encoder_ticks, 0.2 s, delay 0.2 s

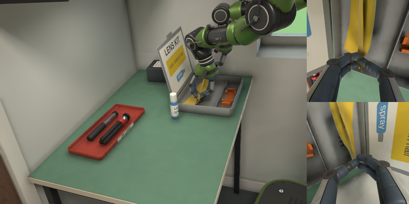R joints -15 1 82 1 -91 4, 509 -111 121, 53 10 -84, 83 16 54, 0, tips 0 -6 142, 12 5 146, -12 6 145. L joints -22 9 64 12 -89 33, 474 63 65, 33 7 -94, -92 -21 -34, 0, tips 0 10 143, 12 -4 145, -12 -5 145. Torso joints 818. Base. Camera -73 1055 668, 54 -69 -48, -82 -57 -11
1878,2061,2983,2055,1016,2092,0,0,-6,142,12,5,146,-12,6,145,1793,2154,2772,2182,1032,2426,0,0,10,143,12,-4,145,-12,-5,145,818,0,0,2048

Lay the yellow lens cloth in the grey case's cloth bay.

1877,2062,2975,2054,1008,2094,0,0,-1,140,12,-2,143,-12,2,143,1791,2151,2769,2186,1033,2426,0,0,3,141,12,3,142,-12,1,143,818,0,0,2048
